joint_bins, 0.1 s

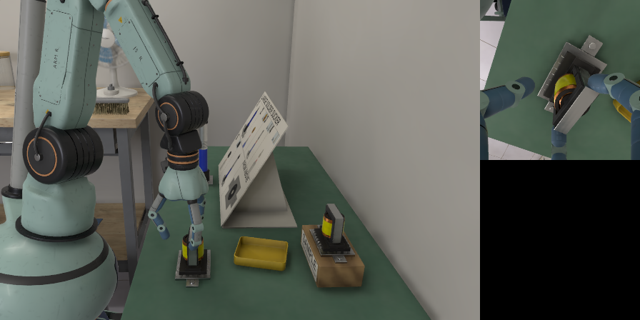R joints 56 -5 143 15 37 -36, 134 -220 79, -1 0 -100, 85 -52 -1, 65, tips 0 -38 146, 37 20 147, -37 20 147. Torso joints 149. Base. Camera -166 -859 501, 52 78 -35, 83 -55 3

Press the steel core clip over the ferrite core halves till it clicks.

128 130 129 129 126 127 90 128 128 128 128 128 128 129 128 128 128 128 128 128
